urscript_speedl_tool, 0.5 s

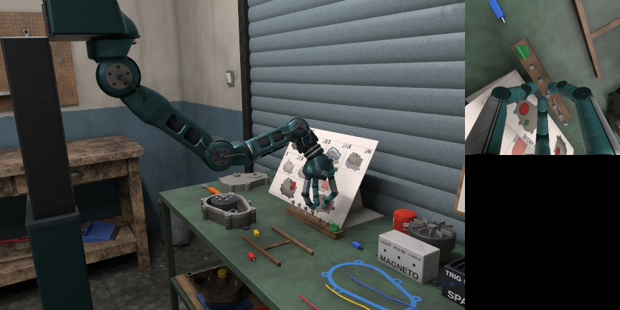R 249 438 1101, 0 100 0, -85 0 53, 21, tips 0 -19 152, 16 9 152, -16 9 152. Base. Camera 520, -1 24 97, 100 5 0

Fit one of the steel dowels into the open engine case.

speedl(in_tool([0.004, -0.003, 0.017, -0.02, -0.01, 0.01]), a=5)
rq_move(218)
set_thumb([0.000, 0.000, 0.000])
set_index([0.000, 0.000, 0.000])
set_middle([0.000, 0.000, 0.000])
set_base([0.000, 0.000, 0.000])
